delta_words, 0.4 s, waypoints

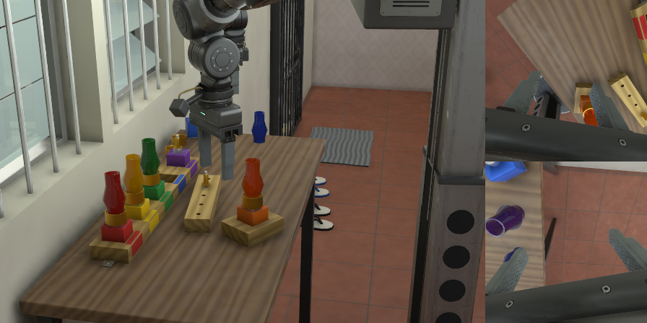R -30 574 2092, 0 100 0, -8 0 100, 110. L -52 481 1188, 0 100 0, -54 0 84, 67. Base. Camera 1511, 0 37 93, 100 1 0

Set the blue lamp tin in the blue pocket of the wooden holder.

R right 1 away 1 tipaway 0 L up 1 away 1 tipaway 0 B500500589
